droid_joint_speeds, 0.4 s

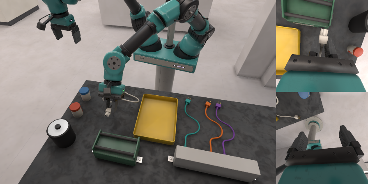R joints -4 23 84 -21 75 10, 617 -358 299, 0 0 -100, 0 -100 0, 94. L joints -27 57 74 -58 41 72, 818 -51 141, 55 7 -83, 13 -99 1, 21. Camera 1175 223 683, -64 -27 -72, -37 93 -2

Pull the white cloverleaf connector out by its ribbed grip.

[0.00, 0.00, 0.00, 0.00, 0.00, 0.00, 0.00, -0.17, -0.29, 0.13, -0.11, 0.15, 0.09, 1.00]
